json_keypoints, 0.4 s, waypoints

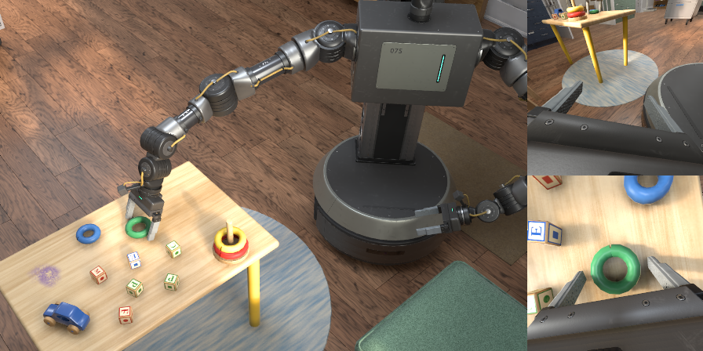R 530 -805 476, 30 -28 -91, -69 -73 0, 110. L 384 65 407, 1 -95 -33, -95 9 -31, 110. Camera 1736 -315 1896, -71 -6 -70, -9 100 0
{"right": {"points": [494.1, -771.4, 585.5, 574.4, -757.6, 476.1, 485.1, -852.1, 475.8]}, "left": {"points": [382.1, 178.6, 446.4, 322.2, 71.3, 387.0, 445.1, 59.0, 427.6]}}

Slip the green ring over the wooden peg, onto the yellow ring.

{"right": {"points": [493.5, -771.1, 585.6, 561.1, -770.8, 476.1, 497.2, -838.3, 475.9]}, "left": {"points": [382.1, 178.6, 446.2, 322.3, 71.3, 386.7, 445.1, 59.0, 427.4]}}
